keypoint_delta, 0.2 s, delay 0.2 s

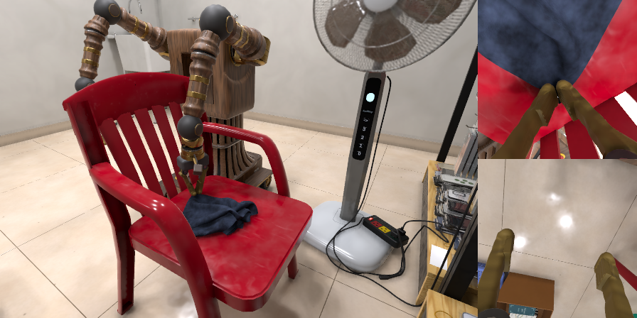R -577 374 1001, 0 100 0, 83 0 -56, 100. L -138 437 704, 0 100 0, -83 0 -55, 1. Camera 826, 0 42 91, 100 0 0

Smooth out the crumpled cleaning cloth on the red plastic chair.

R500500500500500500500500500 L518435489506499494496500492
